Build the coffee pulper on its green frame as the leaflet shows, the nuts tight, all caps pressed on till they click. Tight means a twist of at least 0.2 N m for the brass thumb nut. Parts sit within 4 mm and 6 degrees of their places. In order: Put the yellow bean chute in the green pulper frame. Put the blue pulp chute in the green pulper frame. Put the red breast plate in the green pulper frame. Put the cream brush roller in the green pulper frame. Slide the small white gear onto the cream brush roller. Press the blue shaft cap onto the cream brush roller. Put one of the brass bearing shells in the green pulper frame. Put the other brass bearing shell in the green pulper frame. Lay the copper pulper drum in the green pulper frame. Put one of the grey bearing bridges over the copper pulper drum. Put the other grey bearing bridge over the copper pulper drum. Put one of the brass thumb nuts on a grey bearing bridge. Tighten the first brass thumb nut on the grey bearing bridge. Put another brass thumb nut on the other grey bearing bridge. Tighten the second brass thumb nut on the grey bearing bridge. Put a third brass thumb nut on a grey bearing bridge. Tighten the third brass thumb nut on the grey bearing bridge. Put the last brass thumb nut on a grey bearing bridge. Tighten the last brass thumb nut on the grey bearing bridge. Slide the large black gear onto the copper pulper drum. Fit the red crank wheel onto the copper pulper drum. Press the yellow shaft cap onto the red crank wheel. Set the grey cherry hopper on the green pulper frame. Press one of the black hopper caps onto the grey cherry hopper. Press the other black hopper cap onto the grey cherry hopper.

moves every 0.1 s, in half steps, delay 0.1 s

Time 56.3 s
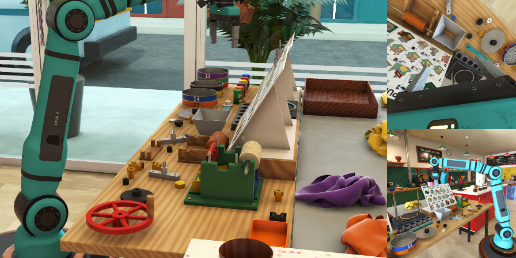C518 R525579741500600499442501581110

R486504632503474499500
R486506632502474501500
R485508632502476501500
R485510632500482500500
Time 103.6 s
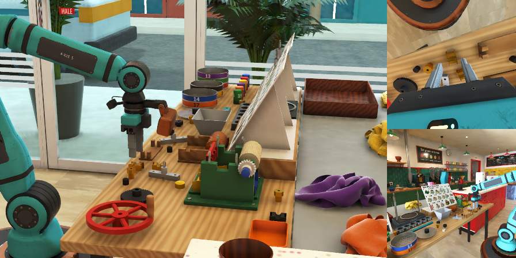C518 R457648653500600500527500596044

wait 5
R497514501
R497532501
R497544501
R498544499
R498536499501498498500
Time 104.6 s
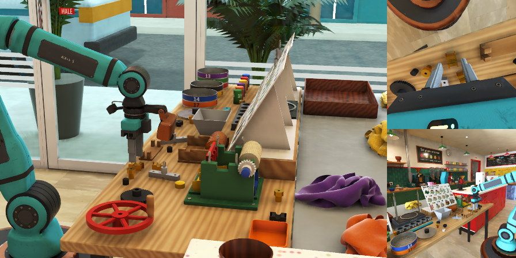C518 R457653653500600500527500596044

R498528499
R499516502
hold
hold
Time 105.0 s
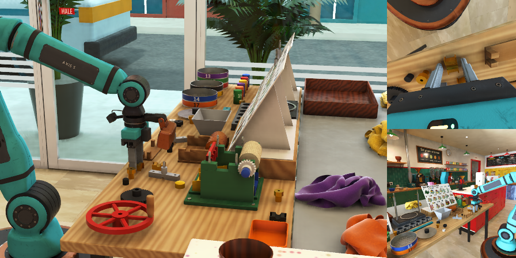C518 R457659653500600500526500596044

R498498499500500500460
R498498499500500500460
R498498499500500500468
hold
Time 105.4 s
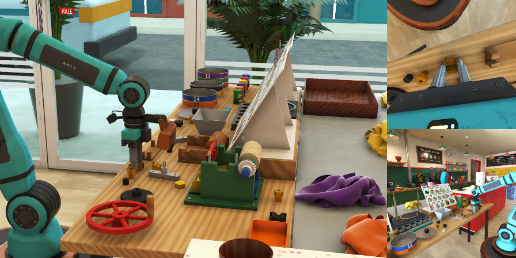C518 R457659653500600500526500596026

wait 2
R498476499
R498454499
R498436499
R500436500
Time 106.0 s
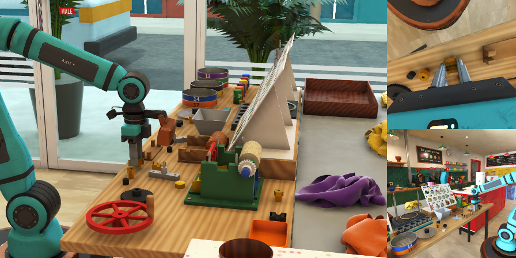C518 R457654653500600500526500596027

R507444492
R521452480
R541456459500498500500
R562452440
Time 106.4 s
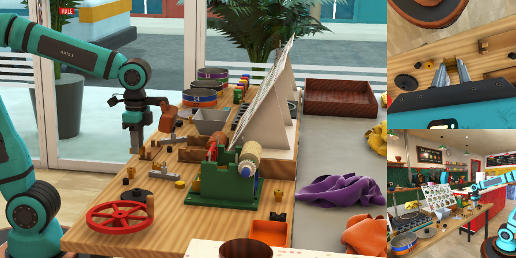C518 R459645651501600500526500596027

R575452425500498500500
R583452420500496500500
R586454416
R586454416498496499500
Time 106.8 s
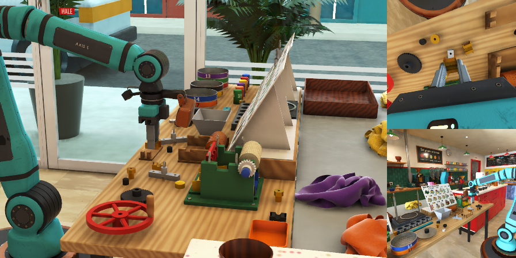C518 R475635636500600501524499597027

R584456416498496499500
R584456416
R587458415498496499500
R587460415
